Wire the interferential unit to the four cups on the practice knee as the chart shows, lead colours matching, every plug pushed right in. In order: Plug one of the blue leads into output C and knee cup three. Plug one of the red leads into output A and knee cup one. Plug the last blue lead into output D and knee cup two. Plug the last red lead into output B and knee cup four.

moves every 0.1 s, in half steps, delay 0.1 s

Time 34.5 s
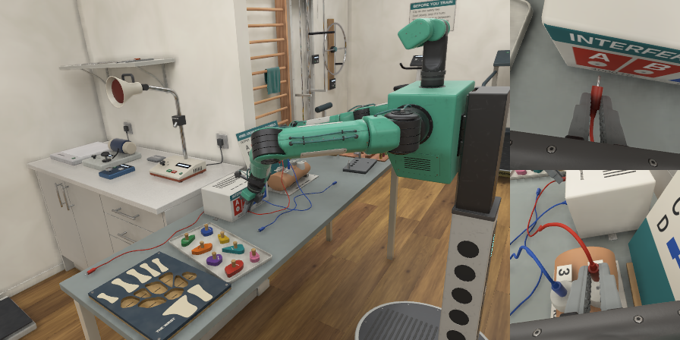C520 R522652697449558436422500563011e631600688 L475675603466590528563500578011e503576510

hold
hold
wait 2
R510504500501500502500 L494498499
R513512500 L490498500
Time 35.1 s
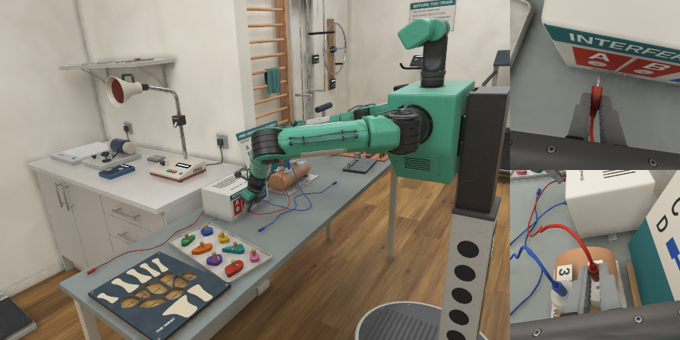C520 R522652697449558436422500563011e631600688 L475675603466590528563500578011e503576510

R511512501 L490498503
R507508499 L491498505
R503508498 L494498505
R503508498 L495498504
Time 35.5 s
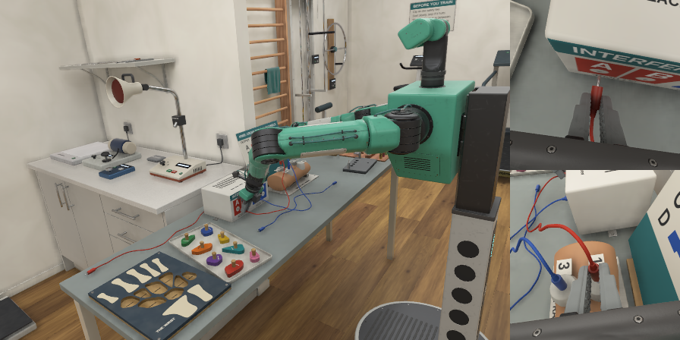C520 R524654697449558437422500563011e632601689 L472675604466590528563500578011e503576511

R503508498502500499500 L494496505
R503510500 L494496505
R503512500 L493496508
R503514500 L490498510501502502500
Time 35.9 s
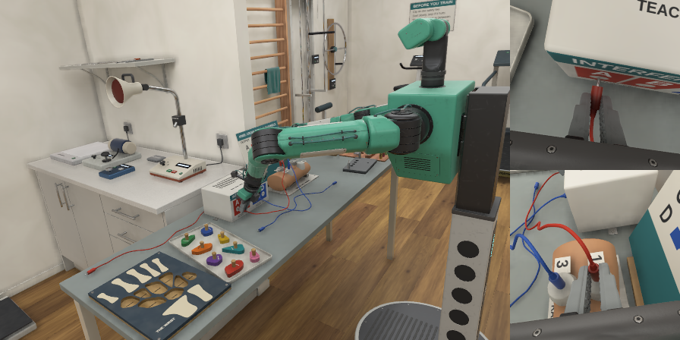C520 R524656697449558437422500563011e631602688 L471675605466590528563500578011e503576512

R503516500 L489498511
R503518500502500496500 L489498511502500503500
hold
hold
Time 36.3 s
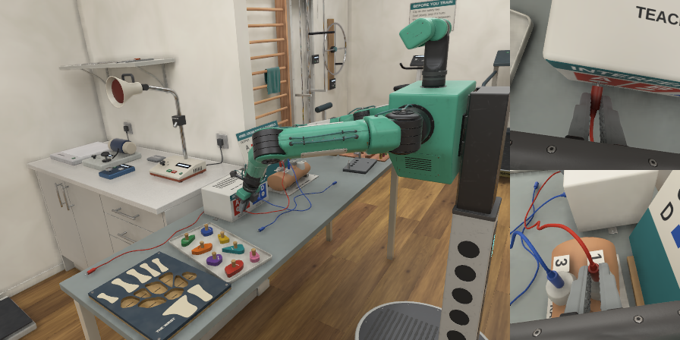C520 R524657697449558436422500563011e629603686 L470675606466590528563500577011e503577513

hold
R504518502 L489496511
R502524503 L484496515502500503500
R502530503503500495500 L481496518
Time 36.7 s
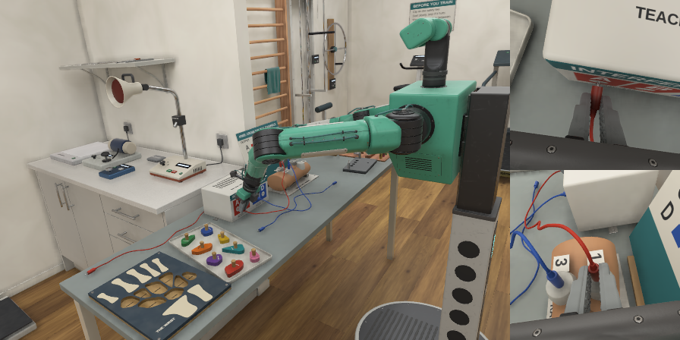C520 R524657697449558436422500562011e629603686 L470675606466590528563500577011e503577513

R502534503505502493500 L479496519504500505500e501500517
R502536503 L478498520
R504538505 L476498521
R504538505504500492500
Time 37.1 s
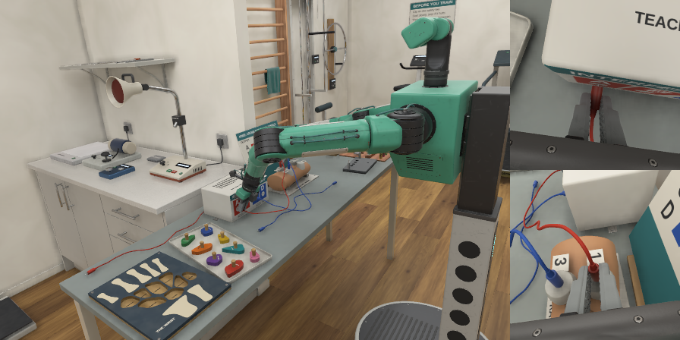C520 R524658697449558437422499563011e627603684 L469675606466590528563500577011e503577515

L481496518
hold
R504534505 L479496519505500506500
hold
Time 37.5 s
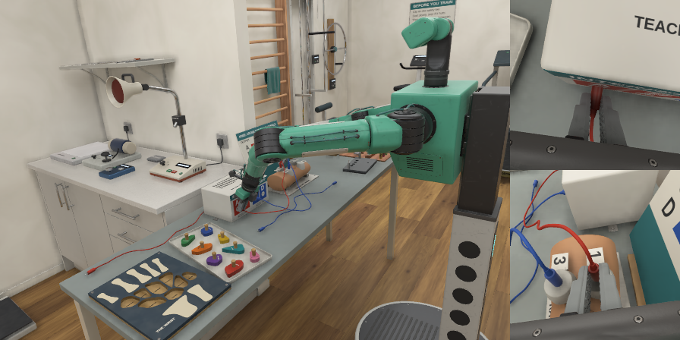C520 R524659697449558436422500563011e625603683 L469675606466590527563500577011e503577516

hold
R502526503505500496500 L485498514504500505500
R504518502503500498500 L492498509502500503500
R504508499503500500500 L498498504501500502500
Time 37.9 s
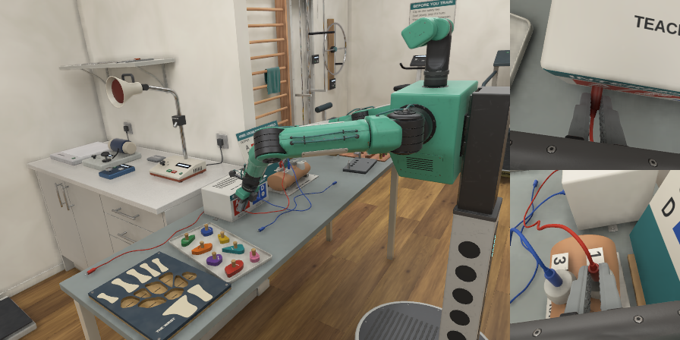C520 R524659697449558436422500563011e626603683 L469675607466590527563500578011e503577516

R504500499501500502500 L503498500500502500500
R506494498 L506498498
R506492498 L508498497
R506490498 L509498495
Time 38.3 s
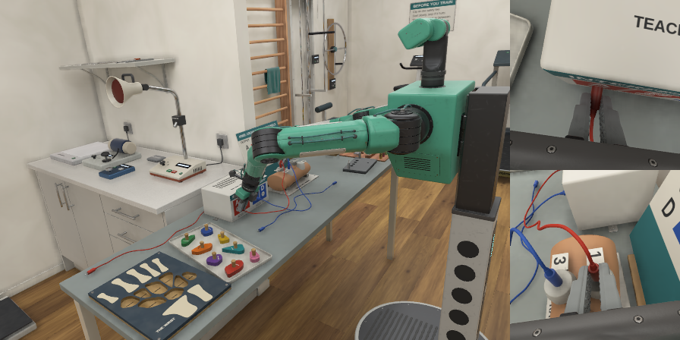C520 R524659697449558436422500563011e630603686 L469675607466590527563500578011e503576514

L510498497499500498500
R506490498500500503500
hold
L509498495
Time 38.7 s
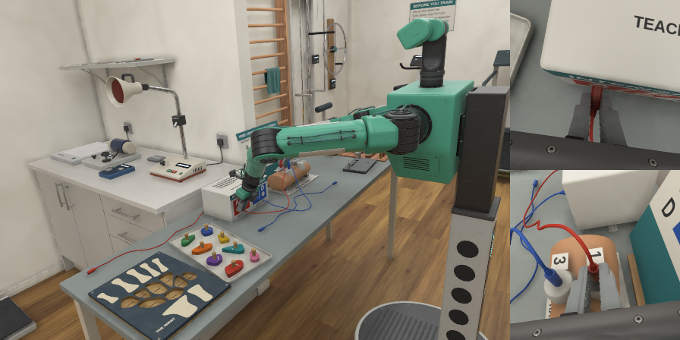C520 R524659697449558436422500563011e631603687 L469675607466590527563500578011e503576513

R506492498500500503517 L509498495500502500517
R504494499 L506498498
R504500499500500500500 L500496500
L498500504502500499500
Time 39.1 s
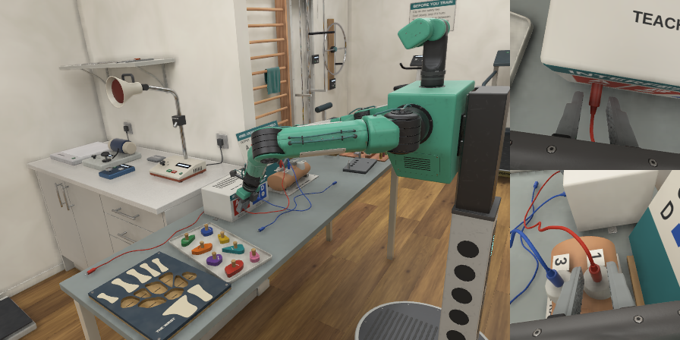C520 R524658697448557437422499563028e632603687 L470675606466590527563500577028e503576513

hold
hold
L502496499
hold
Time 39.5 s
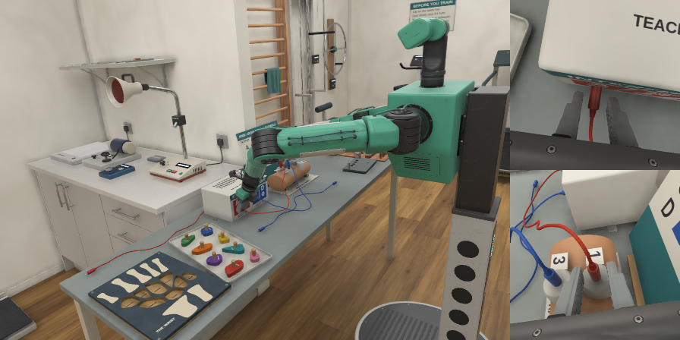C520 R524659697449558436422500563028e630603687 L469675607467590528563500577028e503577513

hold
hold
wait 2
R505498496
hold
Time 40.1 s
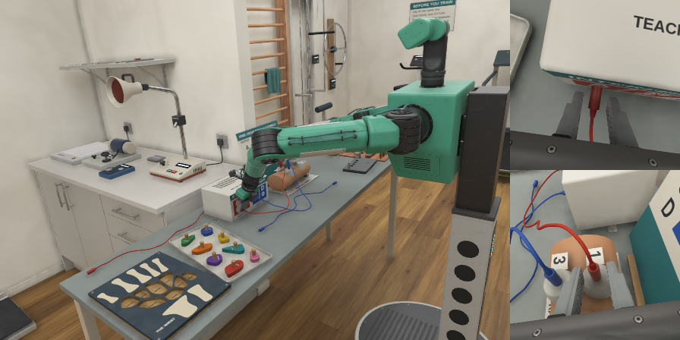C520 R524659697449558436422500563028e630603687 L469675607467590528563500577028e503576513

hold
hold
R512484509505500496500 L506486495498494501500
R522470518511502491500 L510474490500486503500e500484503
R538458526519502485500 L515466486500476503500
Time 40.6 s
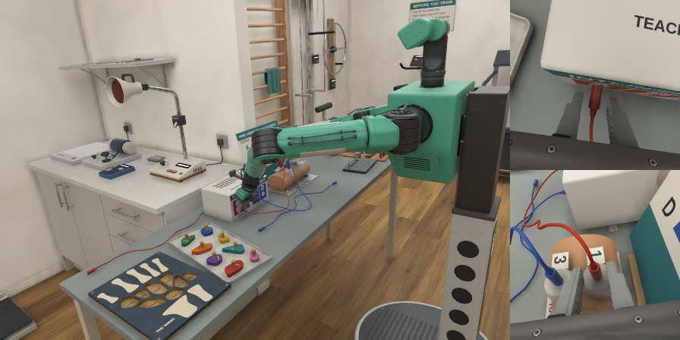C520 R524658698449559437422500562028e631603687 L469675606466590527562500578028e503576513

R553456522526502477500 L516468482501466502500
R564460514529502475500 L518472481501460502500
R571472503530502474500e555434538 L518476478500460503500
R577484491530502474500e553436532 L520480474498462501500e501490512
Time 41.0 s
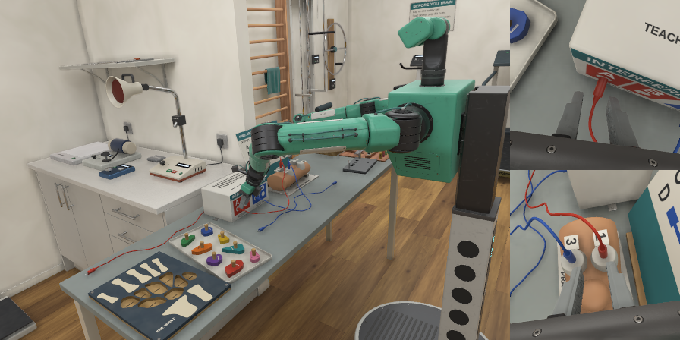C520 R534650702458575449423500564028e643591696 L472668603459589519543500590028e503573512

R578490482529502475500e547442524 L523484472498462501500
R578498477527502473500 L527486469500460503500
R578506477529502472500 L527492469500460503500
R577514475530500474500 L525496467498460501500
